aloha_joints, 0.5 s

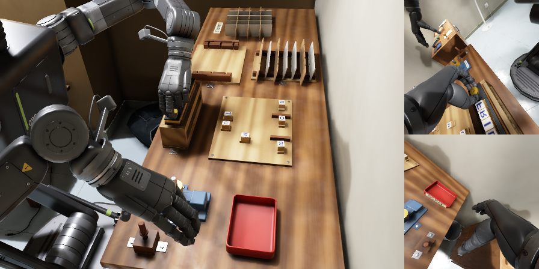R joints 103 66 -68 114 74 -87 46, 504 -295 993, 0 0 -100, 100 0 0, 96, tips 15 -12 123, 21 106 124, 4 106 125, -13 107 122, -28 104 102. L joints 113 50 -97 112 122 -60 -38, 417 99 916, 0 0 -100, 6 100 0, 16, tips 15 -30 124, 24 -61 125, 5 -61 125, -10 -42 56, -22 -42 51. Torso joints 183. Base. Camera 668 -617 1480, -18 73 -66, 98 19 -6
[1.978, 0.868, -1.689, 1.957, 2.121, -1.039, -0.655, 0.17, 0.015, -0.030, 0.124, 0.024, -0.061, 0.125, 0.005, -0.061, 0.125, -0.010, -0.042, 0.056, -0.022, -0.042, 0.051, 1.800, 1.149, -1.195, 1.991, 1.297, -1.520, 0.806, 1.00, 0.015, -0.012, 0.123, 0.021, 0.106, 0.124, 0.004, 0.106, 0.125, -0.013, 0.107, 0.122, -0.028, 0.104, 0.102, 0.183, 0.000, 0.000, 0.000]

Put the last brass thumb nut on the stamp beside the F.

[1.883, 0.751, -1.589, 1.781, 2.267, -1.317, -1.117, 0.19, 0.015, -0.029, 0.124, 0.024, -0.062, 0.125, 0.005, -0.062, 0.125, -0.011, -0.043, 0.056, -0.022, -0.042, 0.051, 1.800, 1.150, -1.195, 1.993, 1.298, -1.520, 0.806, 1.00, 0.015, -0.012, 0.123, 0.021, 0.106, 0.124, 0.004, 0.106, 0.125, -0.013, 0.107, 0.122, -0.028, 0.104, 0.102, 0.183, 0.000, 0.000, 0.000]
